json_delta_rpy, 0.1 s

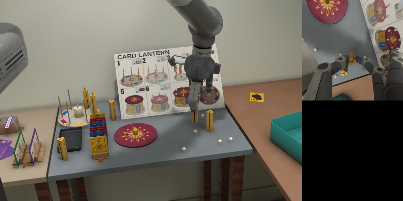R 614 -422 90, 2 12 -99, 98 -20 0, 14, tips 0 -20 175, 30 110 169, 0 17 177, -30 112 167. Camera -506 -407 688, 88 11 -46, 9 -99 -6

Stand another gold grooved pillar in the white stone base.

{"arm": {"position": {"x": -1.6, "y": 17.4, "z": 8.6}, "rotation": {"roll": 0.0, "pitch": -0.1, "yaw": 6.0}, "grip": 0.00, "index": {"index_x": 0.0, "index_y": -1.7, "index_z": 0.6}, "ring": {"ring_x": 0.0, "ring_y": -1.4, "ring_z": 0.8}}}
